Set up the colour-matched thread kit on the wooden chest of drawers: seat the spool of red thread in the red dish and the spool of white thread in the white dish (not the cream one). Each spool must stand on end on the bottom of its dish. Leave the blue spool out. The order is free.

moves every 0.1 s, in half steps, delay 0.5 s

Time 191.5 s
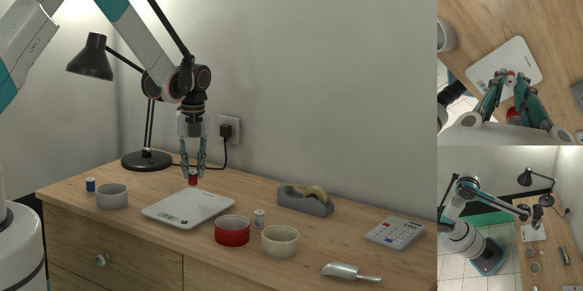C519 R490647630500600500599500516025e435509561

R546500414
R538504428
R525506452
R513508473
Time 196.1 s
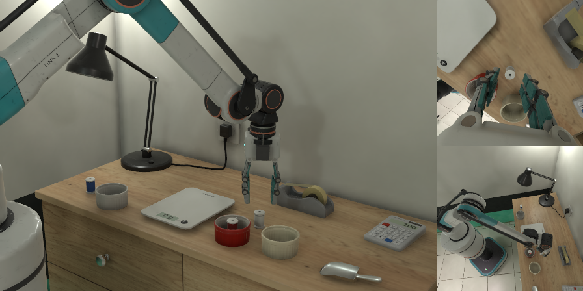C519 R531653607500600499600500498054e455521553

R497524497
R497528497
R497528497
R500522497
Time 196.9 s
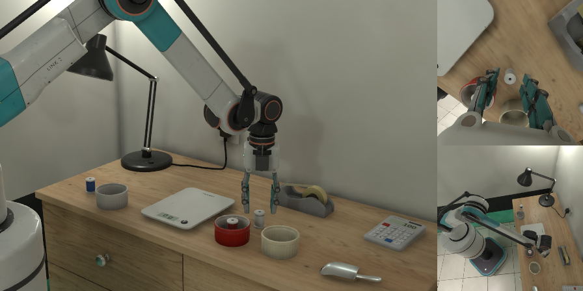C519 R530661607500600500600500498054e458525555

R497496497500500500463
hold
hold
hold
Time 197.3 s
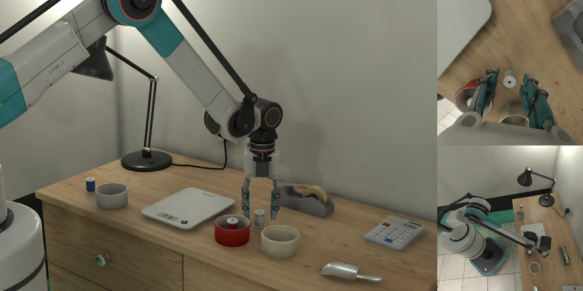C519 R531663607500600500600500498054e458527555

hold
hold
hold
hold
R499486499500500500490
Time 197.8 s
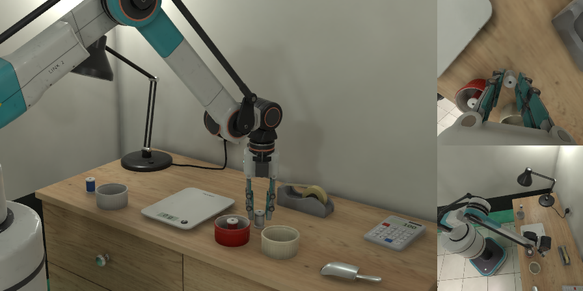C519 R530663607500600500600500498025e458527555

R499474499
R492466500
R479466504
R455468514
R431470521
R412472526
R403476530
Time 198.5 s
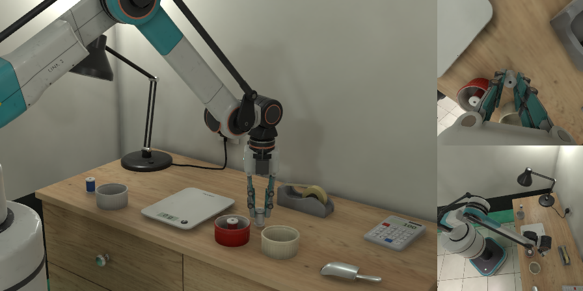C519 R530659607500600499600500498025e457524554

R398478531
R398482531
R398482531
R397484533
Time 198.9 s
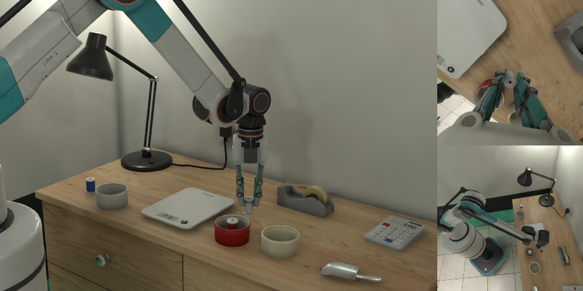C519 R519654611501600499600499498025e448516556

R397484533
R398486531
R398488531
R397488533
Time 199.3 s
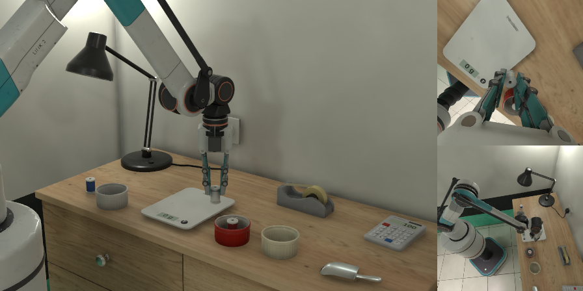C519 R496650618501600499600499498025e437509558

R397490533
R397492533
R398494531
R401496531
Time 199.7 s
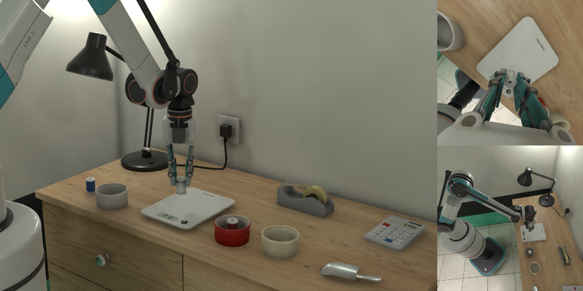C519 R474647626501600499600499498025e426504561

R410500529
R425504524
R451508516
R473510507
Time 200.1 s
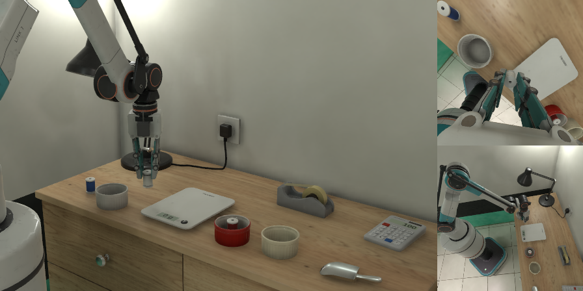C519 R451646633501600499600499498025e415501564

R489506500
hold
R499496499
hold
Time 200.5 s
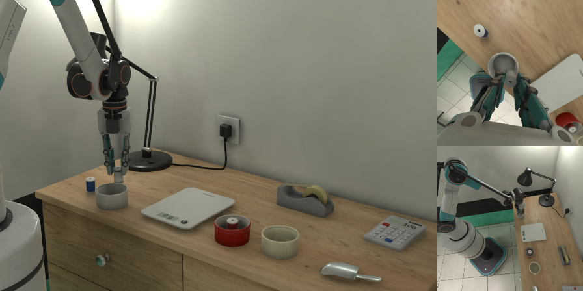C519 R433647640501600499600499498025e408502568

R499498499
R500508497
R500518497
R500530500
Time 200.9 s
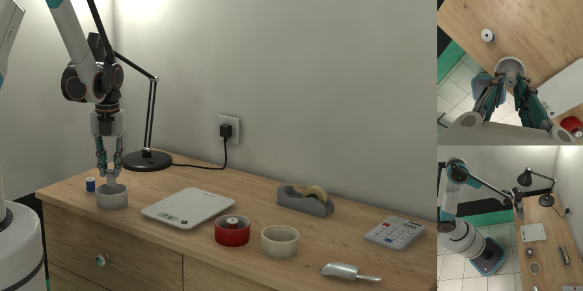C519 R431648640500600500600500498025e407502569

R500538500
R500536497
R500530497
R499520499
R499512499
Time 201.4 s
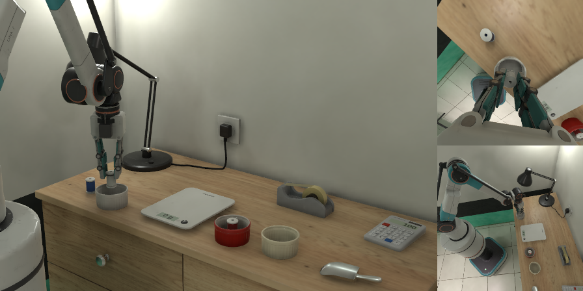C519 R431653640500600500600500498025e408505571

R497506497
R500502497
hold
R499500499500500500510
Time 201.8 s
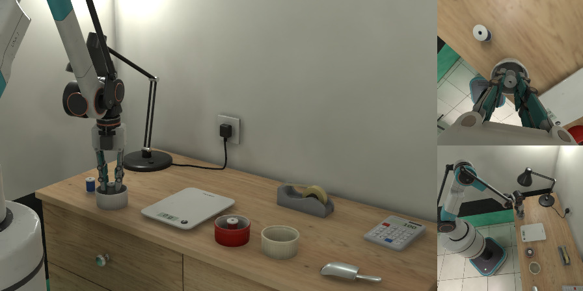C519 R431660640500600500600500498025e410510576

R499500499500500500506
hold
hold
hold
